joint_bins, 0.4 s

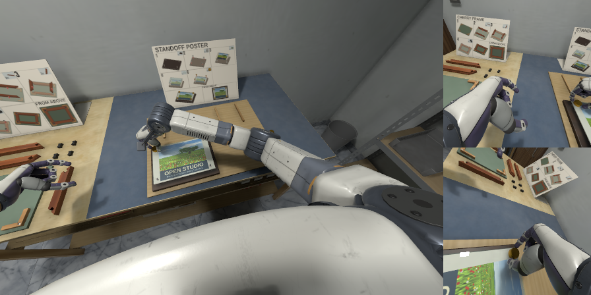R joints 54 1 -65 83 43 -68 12, 527 167 66, 0 0 -100, 55 83 0, 16, tips 16 25 125, 15 67 126, 6 45 70, -10 42 61, -21 41 56. L joints 29 111 -63 125 9 -5 136, 428 401 150, 28 -58 -77, -90 -44 0, 38, tips 11 -9 124, 21 -88 125, 5 -36 72, -9 -34 63, -20 -35 59. Torso joints 705. Base. Head -15 56. Camera 118 -18 585, 54 -14 -83, -26 -97 0

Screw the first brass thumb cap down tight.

128 128 128 128 128 128 128 11 117 136 128 139 120 128 128 128 128 128 128 128 128 128 128 128 128 128 128 128 128 128 99 128 128 128 128 128 128 128 128 128 128 128 128 128 128 128 128 128 128 128 128 128
